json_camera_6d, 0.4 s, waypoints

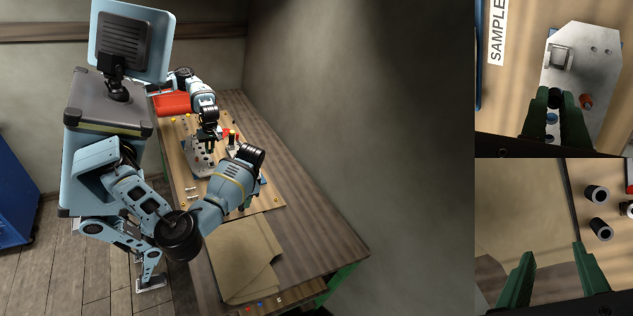R 24 150 886, -8 74 67, -34 -65 68, 41. L -133 -36 1183, -7 74 67, -94 18 -30, 14. Base. Camera 903, 9 -74 -67
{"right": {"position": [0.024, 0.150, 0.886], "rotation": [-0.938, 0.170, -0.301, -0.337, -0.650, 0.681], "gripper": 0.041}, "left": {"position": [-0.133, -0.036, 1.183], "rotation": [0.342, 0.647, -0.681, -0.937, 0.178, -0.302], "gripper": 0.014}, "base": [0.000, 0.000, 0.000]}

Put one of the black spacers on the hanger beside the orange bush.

{"right": {"position": [0.024, 0.150, 0.886], "rotation": [-0.938, 0.170, -0.301, -0.337, -0.649, 0.682], "gripper": 0.041}, "left": {"position": [-0.211, -0.076, 1.230], "rotation": [0.465, 0.624, -0.628, -0.881, 0.257, -0.397], "gripper": 0.000}, "base": [0.000, 0.000, 0.000]}
